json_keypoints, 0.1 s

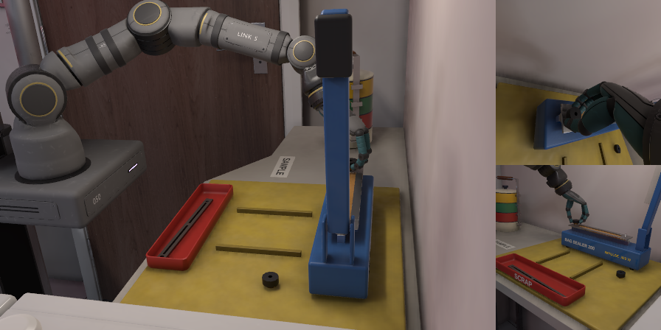R 657 76 115, 0 1 -100, 77 -64 -1, 21, tips 14 22 104, 18 56 105, 3 55 104. Base. Camera 716 -824 491, -26 89 -39, 97 25 -7
{"arm": {"points": [656.7, 74.6, 235.1, 640.8, 88.7, 115.2, 672.3, 62.5, 115.0], "thumb": [14.2, 22.3, 104.1], "index": [18.3, 56.2, 104.7], "middle": [3.0, 55.5, 103.8]}, "base": [0.0, 0.0, 0.000]}

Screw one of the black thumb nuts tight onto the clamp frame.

{"arm": {"points": [656.5, 74.4, 233.6, 634.1, 77.1, 113.9, 676.5, 72.4, 113.4], "thumb": [13.9, 23.2, 103.4], "index": [18.3, 59.2, 104.7], "middle": [3.0, 58.0, 103.8]}, "base": [0.0, 0.1, 0.000]}
